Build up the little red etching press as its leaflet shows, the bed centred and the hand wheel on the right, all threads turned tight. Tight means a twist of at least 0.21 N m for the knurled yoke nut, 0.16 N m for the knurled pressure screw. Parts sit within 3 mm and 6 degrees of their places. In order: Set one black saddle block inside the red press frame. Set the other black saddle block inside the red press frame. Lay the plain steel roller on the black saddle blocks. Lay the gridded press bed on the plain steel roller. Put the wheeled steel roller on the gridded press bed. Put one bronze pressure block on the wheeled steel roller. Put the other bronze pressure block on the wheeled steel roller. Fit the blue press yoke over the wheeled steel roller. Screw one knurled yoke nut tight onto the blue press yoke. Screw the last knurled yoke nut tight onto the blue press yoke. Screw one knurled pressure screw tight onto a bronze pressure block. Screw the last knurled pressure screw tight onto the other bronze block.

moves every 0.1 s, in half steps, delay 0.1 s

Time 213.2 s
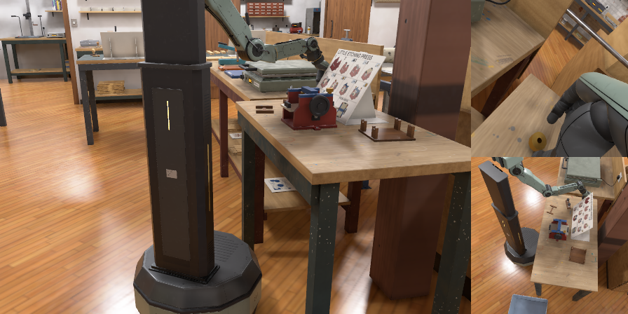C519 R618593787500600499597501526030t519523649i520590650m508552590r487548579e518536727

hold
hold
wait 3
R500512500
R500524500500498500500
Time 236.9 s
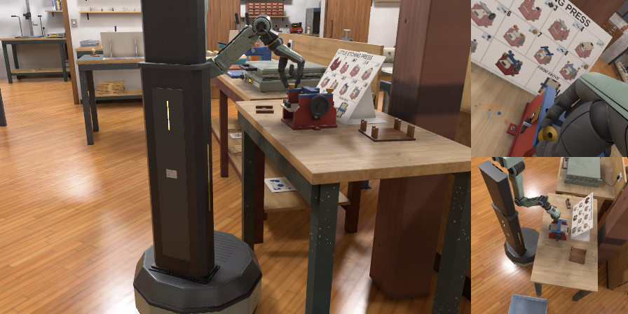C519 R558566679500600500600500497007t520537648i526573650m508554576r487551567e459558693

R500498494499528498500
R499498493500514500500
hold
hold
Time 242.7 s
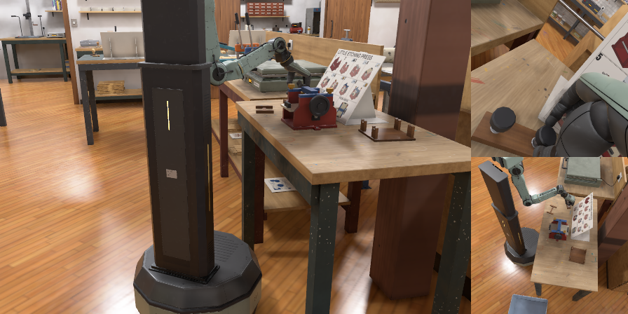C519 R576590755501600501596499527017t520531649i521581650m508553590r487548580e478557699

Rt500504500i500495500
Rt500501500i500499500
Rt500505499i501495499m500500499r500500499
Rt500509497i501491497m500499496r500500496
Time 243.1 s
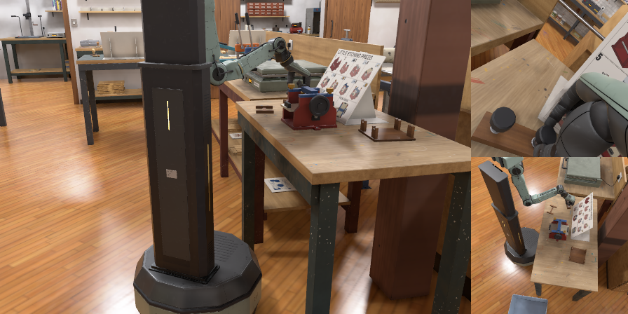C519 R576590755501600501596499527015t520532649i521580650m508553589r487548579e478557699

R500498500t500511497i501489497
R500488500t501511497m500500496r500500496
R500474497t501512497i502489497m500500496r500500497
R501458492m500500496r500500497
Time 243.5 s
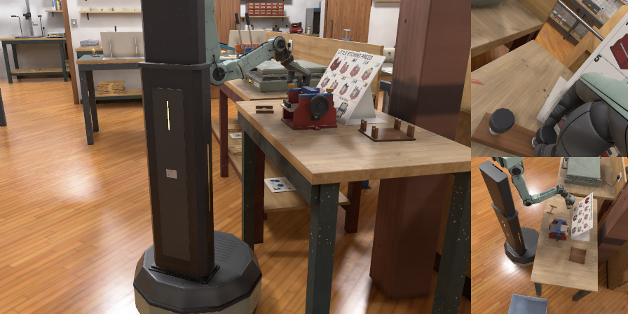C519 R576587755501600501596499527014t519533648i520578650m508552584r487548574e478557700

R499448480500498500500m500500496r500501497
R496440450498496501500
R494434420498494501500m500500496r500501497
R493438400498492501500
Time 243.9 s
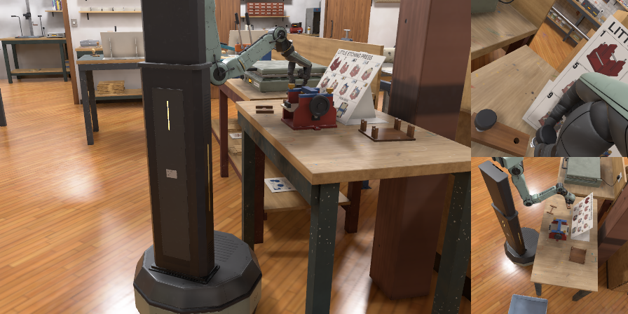C519 R576574745501600501595499530013t519533648i521578650m509552580r487550571e479557698

R493444392498492501500t501511498m500501497r500501497
R493448389498492501500
R493452389497492500500
R493454389497492500500m500501499r500501499
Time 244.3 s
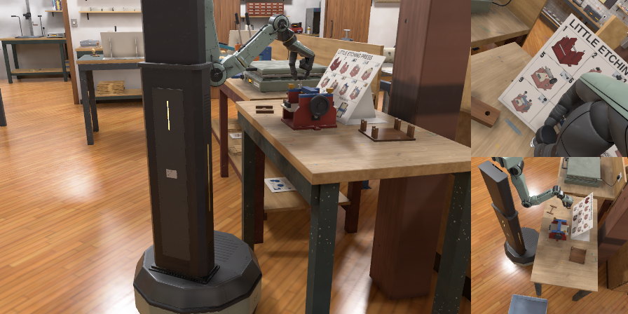C519 R574562721502600501593498536014t519533649i521578650m509553577r487551568e479557694

R492452387498490501500
R492454385497490503500
R495460385496492501500
R495472388497494500500
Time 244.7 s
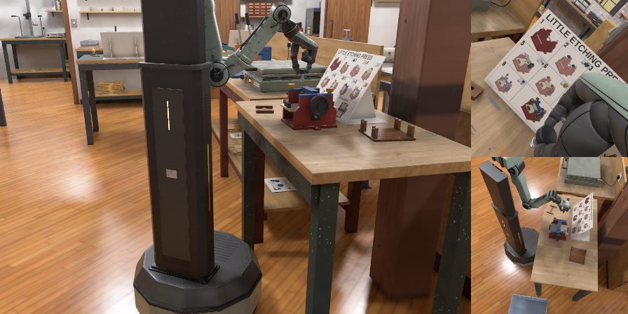C519 R572553696502600500591498542014t519533649i521578650m509554576r487551567e485556688

R493488397498494501500
R495514433
R499534469
R501528492
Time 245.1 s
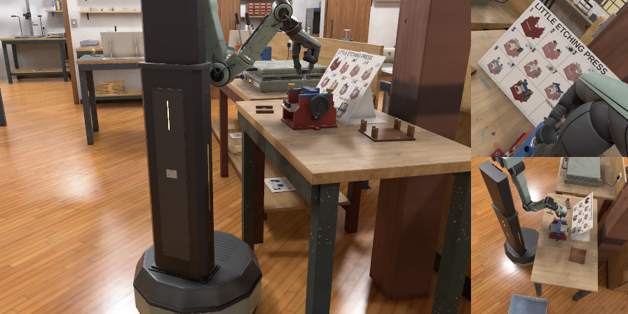C519 R571555681502600500589498545014t519533649i521578650m509554576r487551567e486556684

hold
hold
hold
hold
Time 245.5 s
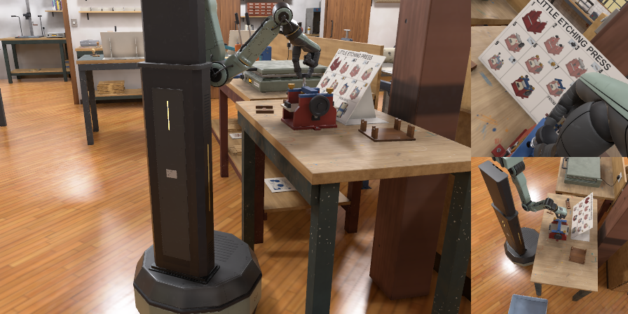C519 R571556681501600499589499545014t519533649i521578650m509554576r487551567e485556684

hold
R500500503t502512497
R498500504503500500500
R498502504504500499500
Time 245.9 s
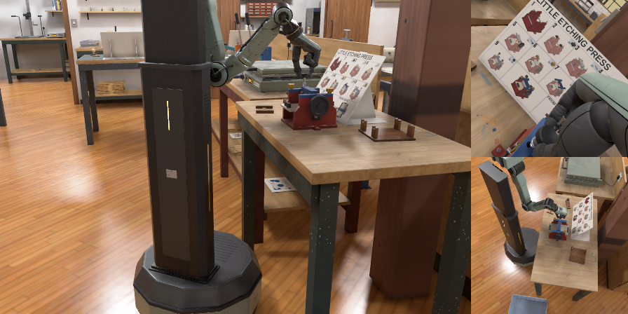C519 R571556682501600500589499545014t520533649i521578650m509554576r487551567e485556685

R498506501
R500510500
R500510500
R500508500
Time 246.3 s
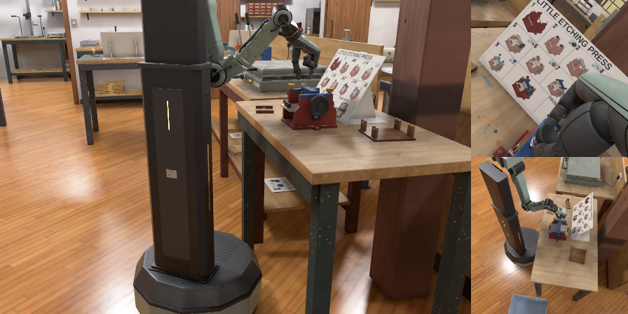C519 R571558682502600501589498545014t520533649i521578650m509554576r487551567e483556685

R500508500
R500508500
hold
hold
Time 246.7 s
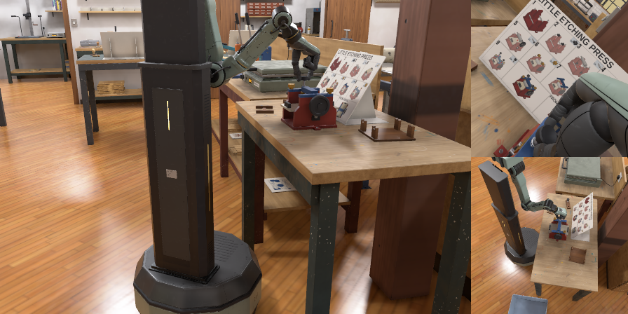C519 R571559682502600501589498545014t520533649i521578650m509554576r487551567e482557685

Rt501506499i501495499
R498500501t500499500i500499500
Ri500501500
R500500500
R501500502498498501500t500499500i500501500
R500500506497498503500
R488500529498500504500t501498500i500501500
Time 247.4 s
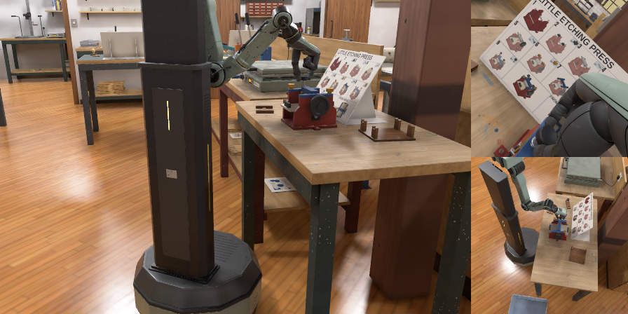C519 R571559682501600500589499545018t520530649i521580650m509554576r487551567e483556685

R474498544
R464500507t500499500i500501500m500499503r500499503
R469500455i499501500m500498508r500499506
R508500427t499500500i499502500m500498509r500499506
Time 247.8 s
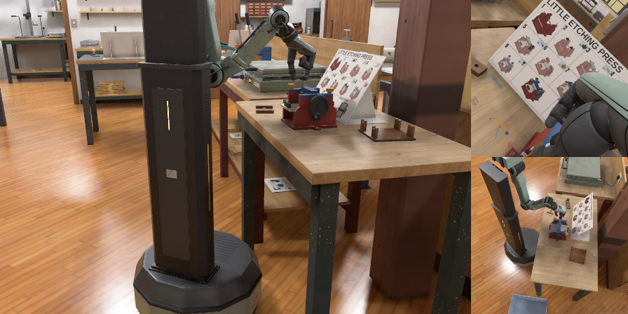C519 R565559685500600500589500545019t520529649i521581650m509553578r487551569e478557687

R551500421m499500507r500499506
R579502444497504500500i496491499m499501504r500498505
R570502498i499487498
R530498559i500497500m500500502r500499502
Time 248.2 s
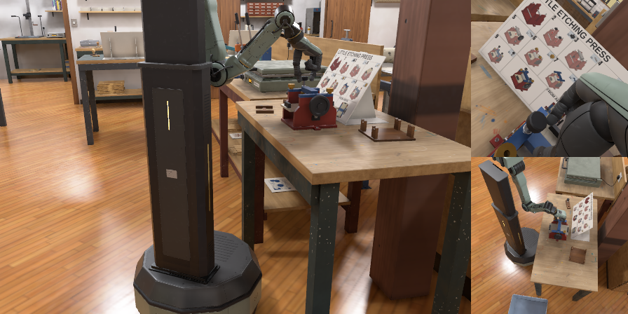C519 R576559674500600500589500546020t520529649i520584650m508552587r487549577e490555682

R485496595i500501500m500500502r500500502
R446498581m500500502
R426500549t515508501
R440500492t516516500
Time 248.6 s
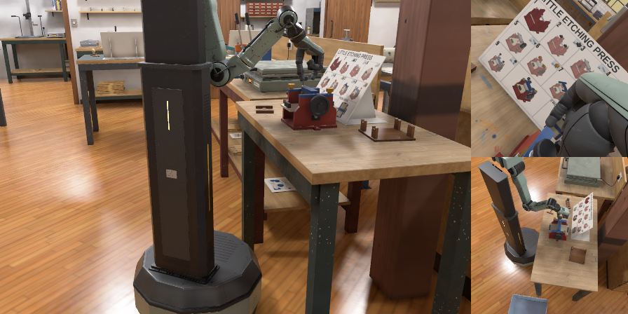C519 R571559688500600500589500546026t514523649i520584650m508552589r487548579e480557688

R467502438t504504500
R515500413t500499500
R554500419t498498500m500500501
R576502447i497490499
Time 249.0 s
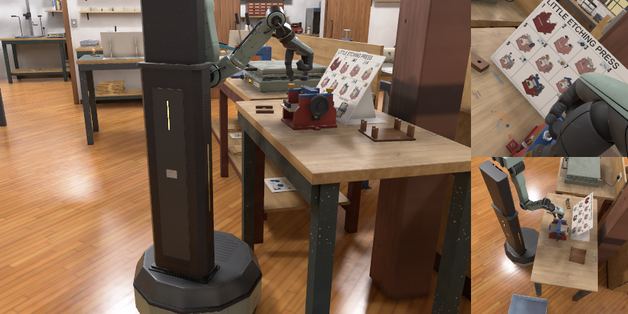C519 R567559679501600500588499547025t521530649i522596651m508552589r487548579e484556683

R568502502i499489499
R530498559i499497500
R486498594i499500500
R448498580i500501500
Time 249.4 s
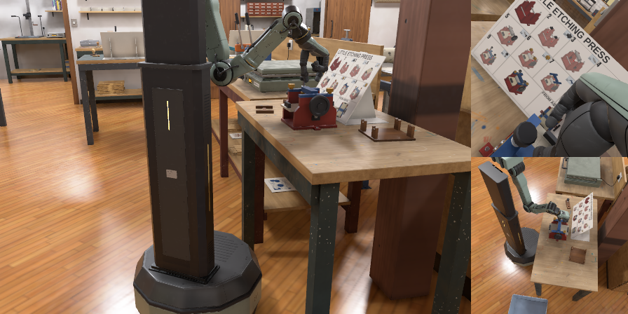C519 R578559681500600500589500545022t512526648i520582650m508552590r487548579e488555685

R424500547t515508501
R438500493t516516500
R467502441t504504500
R516502415t501500500
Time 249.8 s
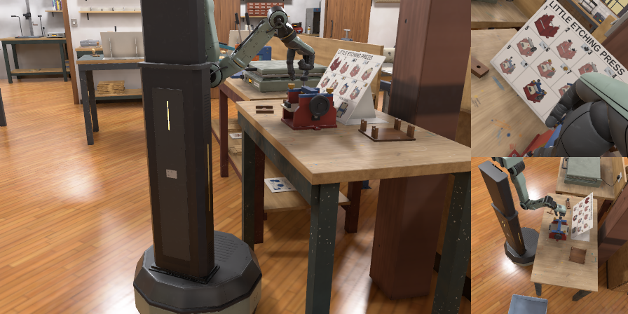C519 R564559686501600499589500546018t521531649i520583650m508552590r487548579e477557687

R555500417t498498500
R576502444i497494499
R568502499i499489498
R531498557i499498499
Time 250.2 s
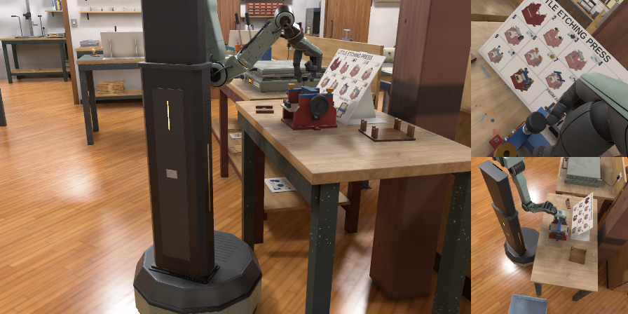C519 R576560675500600500589500546020t520529649i521584650m508552590r487548579e489555682

R486498594i499500500
R448498580
R424500547t515507501
R438500493t518515500
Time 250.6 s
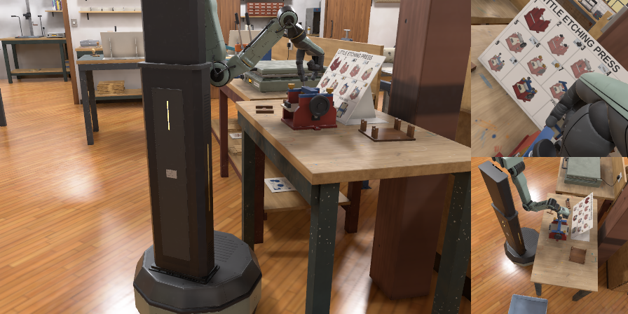C519 R571559688500600499589500546027t513522649i520583650m508552590r487548579e480557688

R467502441t505505500
R516502415t501500500
R554502419t498499500
R576502444t498499500i497492499
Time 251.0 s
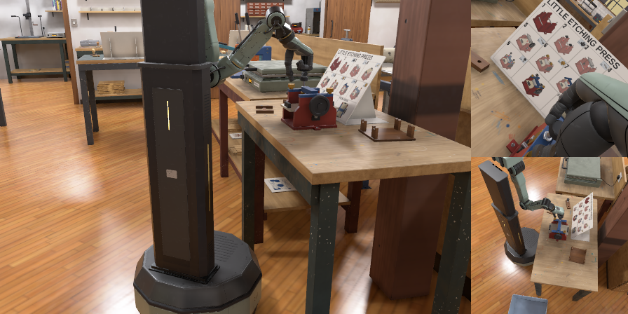C519 R567559680501600500588499547025t521530649i522595651m508552590r487548579e483556684

R568502499i499490498
R530498559i499498499
R486498594
R448498580i500501501
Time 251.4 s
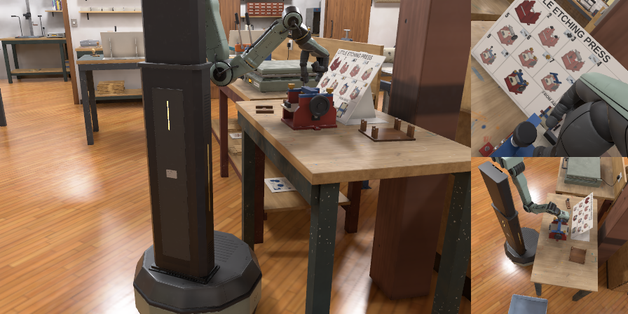C519 R578560681500600500589500545022t511526648i520582649m508552590r487548579e487556685

R426498549t515507501
R438498493t518515500
R466502440t505504500
R515502413t501500500
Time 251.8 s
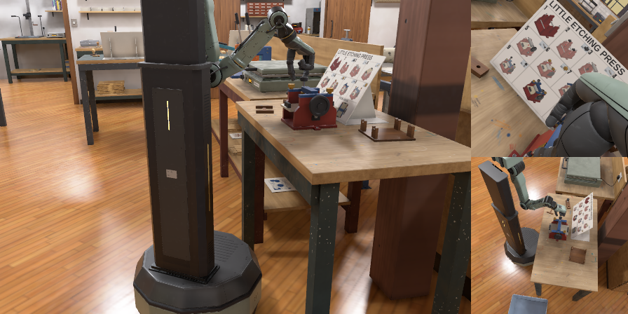C519 R565559686501600499589500546019t521530648i520583650m508552590r487548579e477557687

R554502419t498499500
R577504446t498499500i497492498
R569502501i499489498
R531498557i499498499
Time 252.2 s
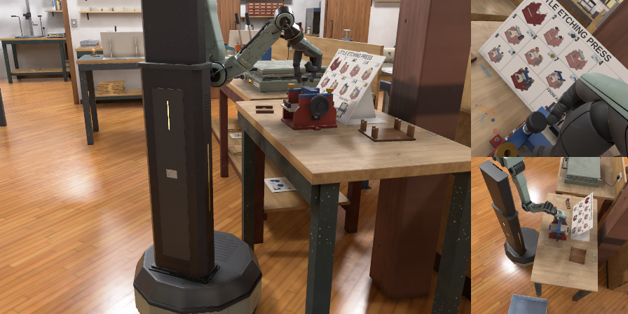C519 R576560675500600500589500546019t520529649i521584650m508552590r487548579e489555682

R486498594i499500500
R448498580
R426498546t515508501
R440500492t516516500
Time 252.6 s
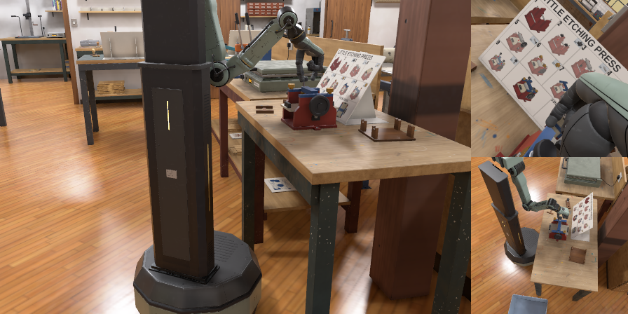C519 R571560688500600499589500546026t515523649i520583650m508552590r487548579e480557688

R467502441t504504499
R515502413t499500500
R555502417
R576502444
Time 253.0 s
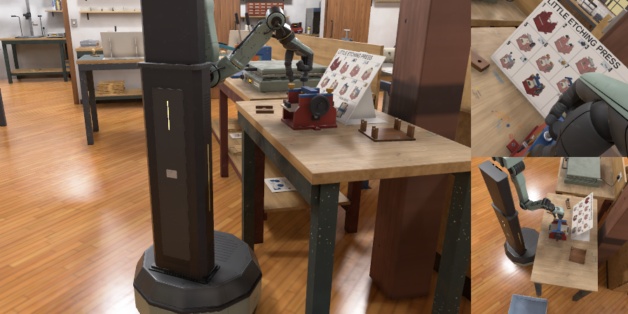C519 R567560680501600500588499547025t520530648i522595651m508552590r487548579e483556684

R568502499i499489499
R531498557i500498500
R486498594
R448498580
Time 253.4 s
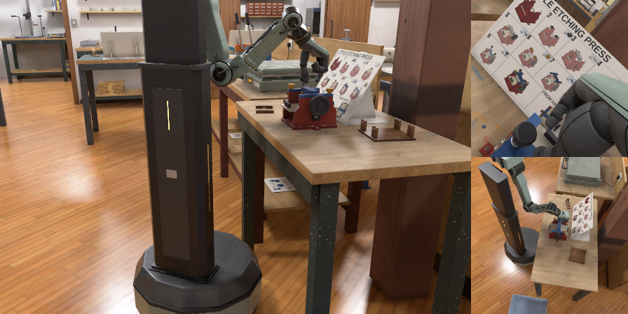C519 R578560681500600500589500545022t512527648i520582650m508552590r487548579e487556685

R428500555t515507501
R451500529t517516500
R484500509t504504500
Rt500501500
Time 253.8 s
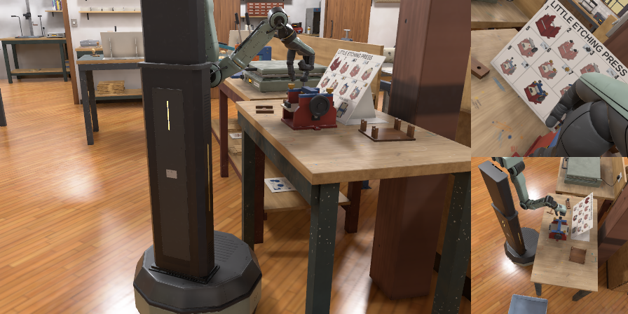C519 R566560691501600499589500546018t521530649i520583650m508552590r487548579e477557689

Rt498499500
R500500497t498499500
hold
R491500481
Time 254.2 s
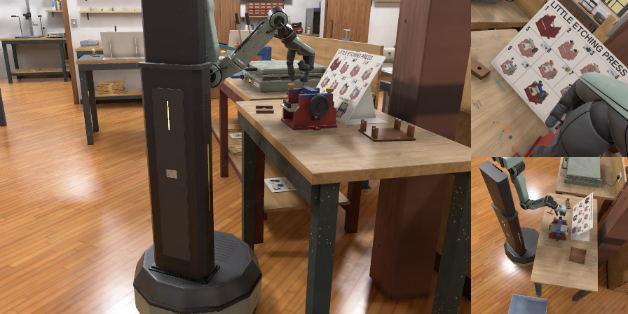C519 R567560691500600500589500545019t520530649i520583650m508552590r487548579e478557688

R484502445
R498502419
R534500414
R566500432i498495499
